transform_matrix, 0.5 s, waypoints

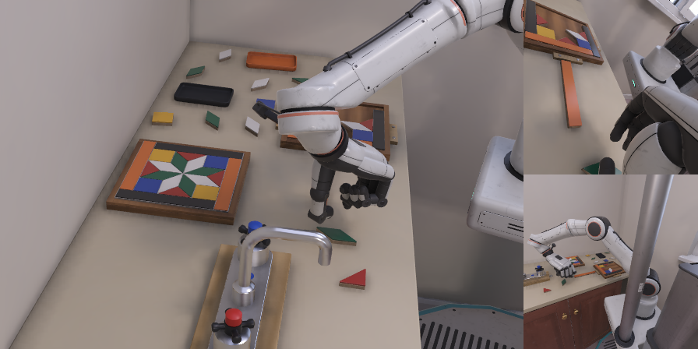R 393 418 39, 1 -2 -100, -44 -90 1, 15, tips 24 41 155, 24 93 157, 8 61 105, -14 57 94, -30 56 84. Base. Camera 167 1438 768, 29 -79 -54, -92 -39 7
matrix: 0.897 -0.442 0.009 0.393 -0.442 -0.897 -0.019 0.418 0.016 0.013 -1.000 0.039; gripper: 0.015; thumb: 0.024 0.041 0.155; index: 0.024 0.093 0.157; middle: 0.008 0.061 0.105; ring: -0.014 0.057 0.094; little: -0.030 0.056 0.084
base: 0.000 0.000 0.000

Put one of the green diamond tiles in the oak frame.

matrix: 0.879 -0.476 0.003 0.388 -0.476 -0.879 0.000 0.436 0.003 -0.002 -1.000 0.016; index: 0.024 0.092 0.157; middle: 0.008 0.062 0.106; little: -0.030 0.055 0.084
